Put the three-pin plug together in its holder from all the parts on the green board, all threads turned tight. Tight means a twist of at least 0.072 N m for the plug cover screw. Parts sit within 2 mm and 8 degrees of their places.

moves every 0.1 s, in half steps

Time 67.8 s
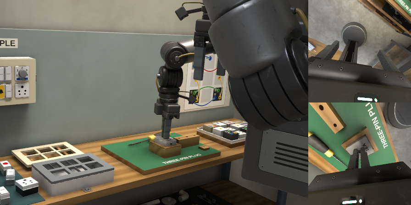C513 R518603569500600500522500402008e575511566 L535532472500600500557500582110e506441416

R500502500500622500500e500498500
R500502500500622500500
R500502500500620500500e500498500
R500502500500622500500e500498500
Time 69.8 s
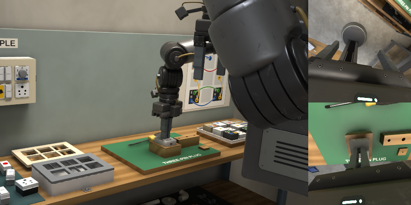C513 R518603569500600500575500566008e575512566 L535532472500600500557500582110e506440416

hold
hold
hold
R500502500500452500510
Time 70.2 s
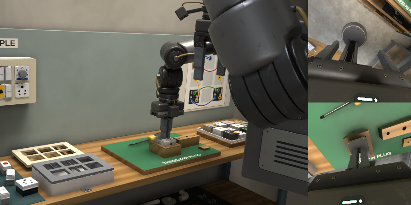C513 R518603569500600500584500555008e575513567 L535532472500600500557500582110e506440416

R500502500500404500507e494478495
R500502500500378500500
R500500500500376500500
R500500500500376500500
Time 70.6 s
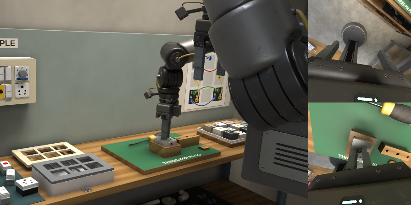C513 R518603569500600500525500597015e574509566 L535532472500600500557500582110e506441416

R500500500502378499500e493474493
R500500500500376500500e494482495
R498500501500376500500
R500500500500376500500e500500500
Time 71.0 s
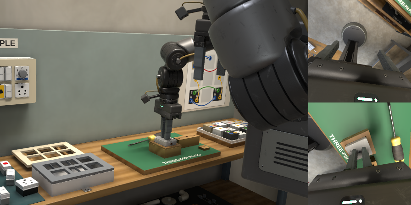C513 R518603569500600500444500583015e573505565 L535532472500600500557500582110e506441416

R499498498501376502500
R500500500500376500500e504502502
R500498500500378500500
R500500500500376500500e501506502
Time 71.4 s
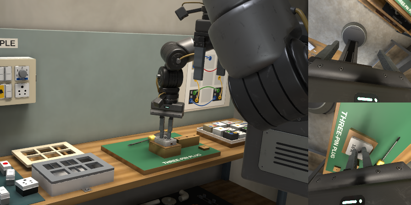C513 R518603569500600500401500512015e572505564 L535532472500600500557500582110e506441416

R500498500501378502500e501504502
R501500502502376499500e501506502
R500500500500376500500
R499500498500378500500e499496498
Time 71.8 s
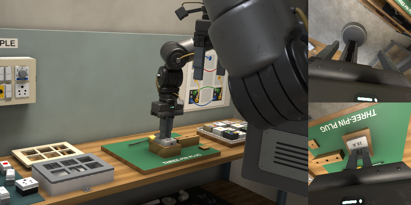C513 R518603569500600500426500433015e572505565 L535532472500600500557500582110e506441416

R499498498500376500500e504502502
R500498500500378500500
R500500500500376500500e501504502
R500500500500378500500
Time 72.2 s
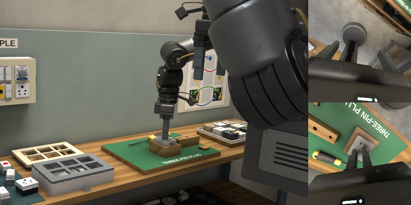C513 R518603569500600500502500400015e572505564 L535532472500600500557500582110e506440416

R502500499500378500500e504502502
R500498500500376500500
R500500500500376500500e504502502
R500498500500376500500
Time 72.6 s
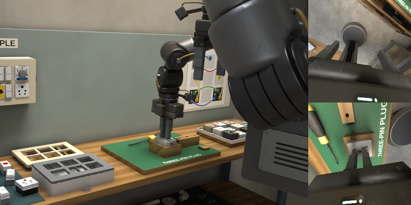C513 R518603569500600500577500436015e572505564 L535532472500600500557500582110e506441416

R502500499500392500485
R500498500500472500500
R500500500500562500500
R500500500500614500500
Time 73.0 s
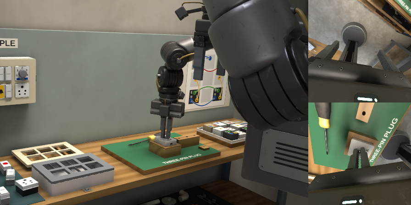C513 R518603569500600500590500456008e573505564 L535532472500600500557500582110e506441416

R500500500500626500500
R500500500500624500500
R500500500500624500500
R500500500500624500500
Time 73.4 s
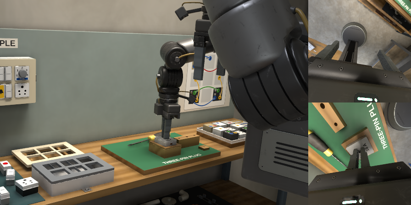C513 R518603569500600500525500403008e574510566 L535532472500600500557500582110e506441416

R500498500500626500500e504504502
R500500500500626500500
R499498498500626500500e500496500
R499500498500624500500e500498500
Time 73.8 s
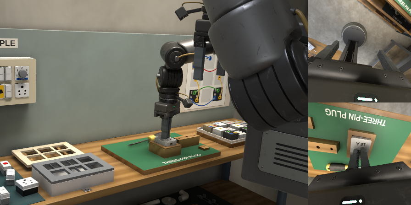C513 R518603569500600500442500419008e575512566 L535532472500600500557500582110e506441416

R500498500500622500500e499492498
R500500500500626500500
R500498500500624500500e500498500
R500500500500624500500
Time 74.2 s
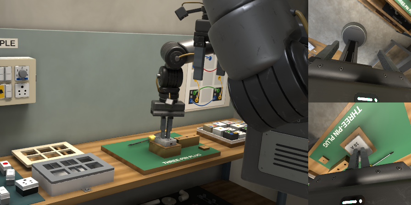C513 R518603569500600500400500491008e575512566 L535532472500600500557500582110e506441416

R500500500500624500500e496498498
R500500500500626500500e500500500
R500498500500624500500e495492496
R500500500500626500500
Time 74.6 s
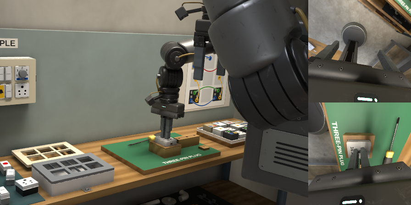C513 R518603569500600500428500569008e575511566 L535532472500600500557500582110e506441416

R499500498500626500500e496500498
R500498500500624500500e500496500
R500498500498624501500e500496500
R500500500498626501500e504502502
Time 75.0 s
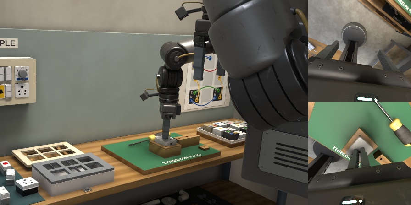C513 R518603569500600500506500600008e574511566 L535532472500600500557500582110e506441416

R500500500500626500500e500502500
R500500500500624500500e500504500
R500498500500618500500
R500500500500578500500
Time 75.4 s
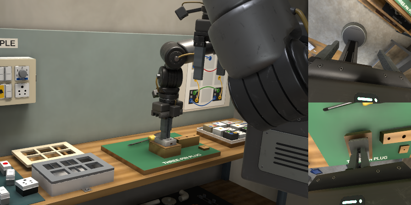C513 R518603569500600500579500561008e575512566 L535532472500600500557500582110e506441416

R500500500500532500500
hold
hold
hold
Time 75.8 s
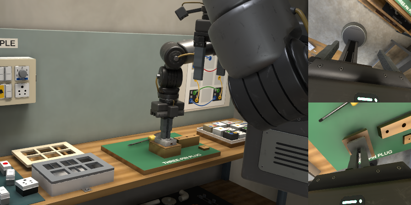C513 R518603569500600500587500549008e575513567 L535532472500600500557500582110e506441416

R499498498500452500510e495484496
R499498498500404500507
R499498498500376500500
R502500499500376500500e498478497
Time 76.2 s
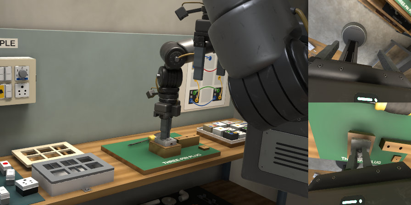C513 R518603569500600500541500591015e574510566 L535532472500600500557500582110e506441416

R500500500500376500500
R500500500500376500500e493474493
R500500500500376500500e498486497
R500498500500376500500
